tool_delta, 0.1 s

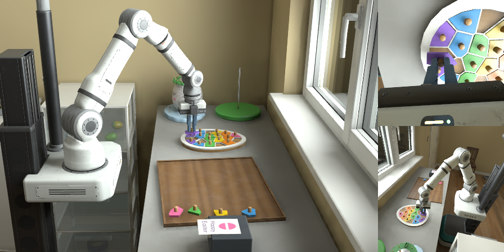R 14 743 1949, -1 100 0, 98 1 21, 11. Camera 809, 0 35 94, 100 0 0

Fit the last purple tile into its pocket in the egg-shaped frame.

R500500507500500500489
